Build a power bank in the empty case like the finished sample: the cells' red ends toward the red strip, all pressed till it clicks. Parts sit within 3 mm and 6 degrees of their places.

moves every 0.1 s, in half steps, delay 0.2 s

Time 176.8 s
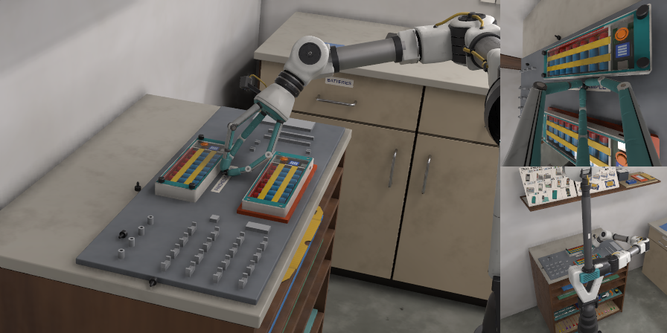C525 R502682627446574460560567544009t500490698i510504698m489504698e629615666

R489434480509490492500
R471436456517478481500e412468496
R450454426530462468500e346456482
R435470401542450460500
R428484388552442458500
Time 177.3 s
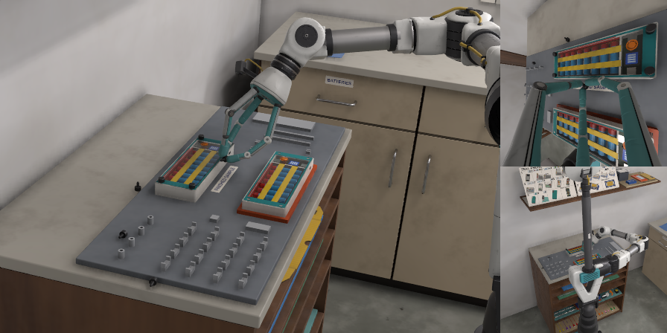C525 R500672624452578460560563550009t500491698i510504698m489504698e623612666

R430488384557442461500
R433490381561440469500
R434492380564440474500e310434352
R436496379565440479500e329440331
R439498379567442486500e352444318
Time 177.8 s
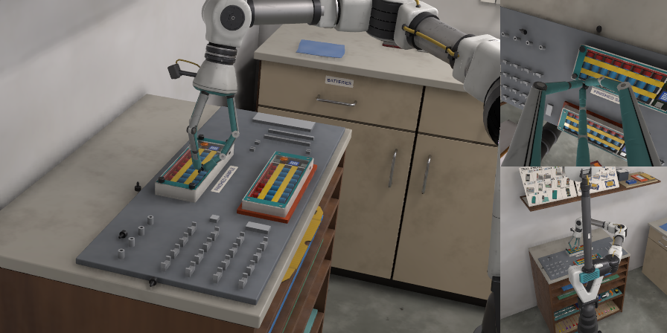C525 R487670603491598482544520588009t500491698i510504698m489504698e576599650

R440500377568442493500e377460313
R446508383565442498500e406474322
R454520392559446504500e428488336
R465534417547458505500
R478542449530474505500
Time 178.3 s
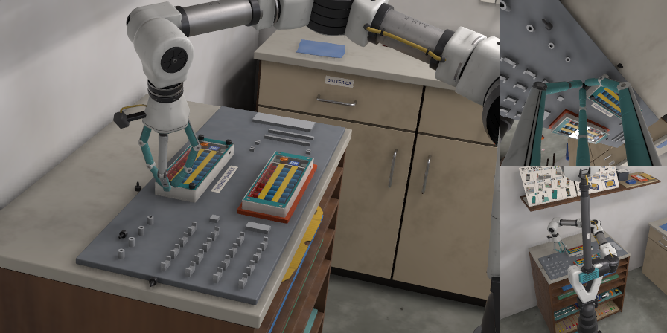C525 R474670580500595530500470595009t500491698i510504698m489504698e544588611

R492538477
hold
R501508499
hold
hold
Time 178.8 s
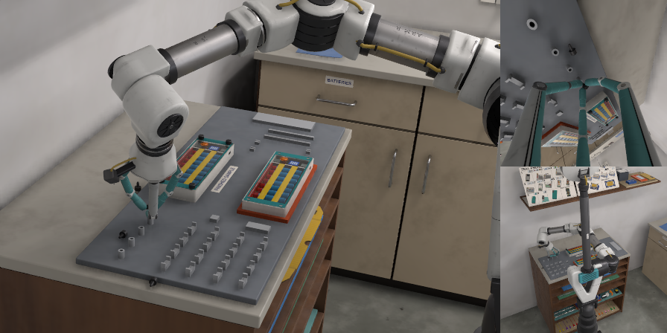C525 R468677570491586550483449585009t500491698i510504698m489504698e537590594

hold
R501502499
R504506499
R504506499
R504504496
R504502493
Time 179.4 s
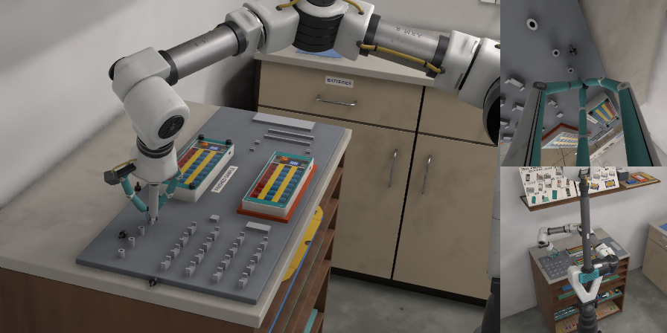C525 R468678571491586549483450585009t500491698i510504698m489504698e537590594

R504500490
R503502492
R504502493
hold
hold
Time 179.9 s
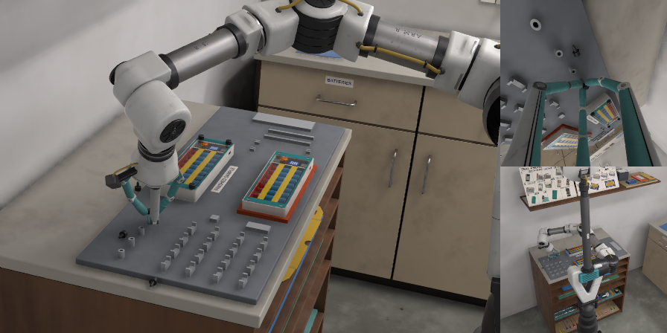C525 R469679570491586550483450585009t500491698i510504698m489504698e537591594

hold
hold
Rt500499500i496500499m504500499
Rt500496501i500502500m500502500
Rt500493502i504504501m497504501
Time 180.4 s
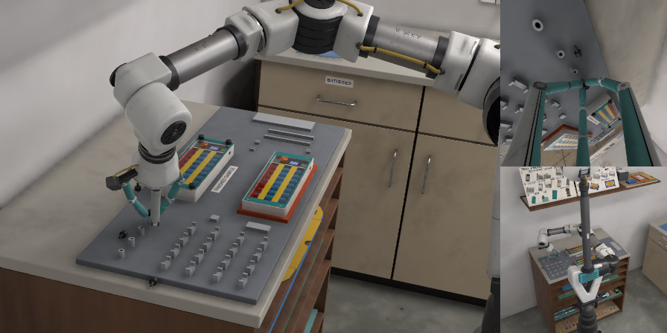C525 R469680569491586549483450585008t500490698i510504698m489504698e537591593

Ri504504501m496504501
Ri504503501m497503501
Ri502501500
hold
hold
R501488499
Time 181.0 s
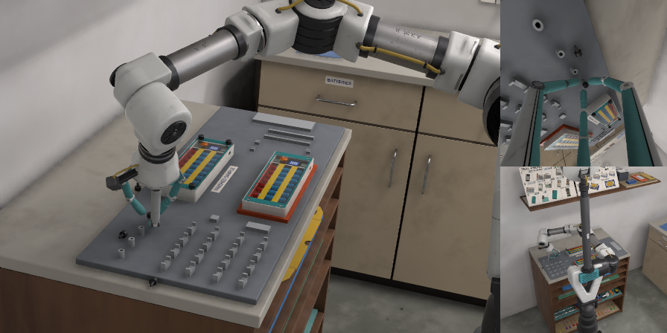C525 R469680569491586549483450585021t500484700i515509699m485509699e537591593

R501474499497500500500
R500468503482500495500
R500474511462500492500
R498484521444500488500
R497488528431500486500
R495492524437500489500
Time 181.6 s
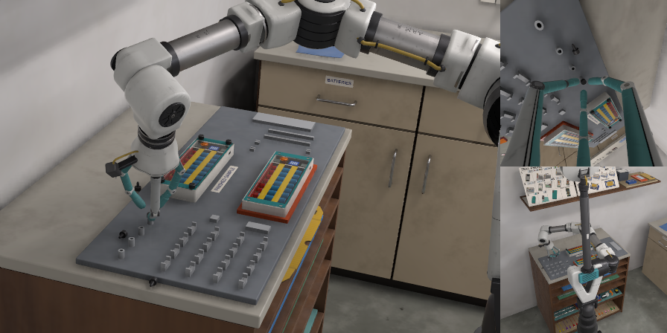C525 R469676569492591541482458589021t500483700i515509699m485509699e539590599

R497498517453500492500
R500502506473500495500
hold
R500500497497500500500
hold
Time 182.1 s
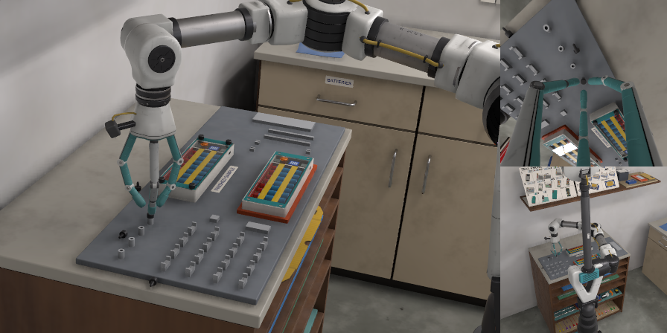C525 R469676572500600502481498598021t500483700i515509699m485509699e545598617

hold
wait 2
R503506497
R504514499
R504520499
R501520499
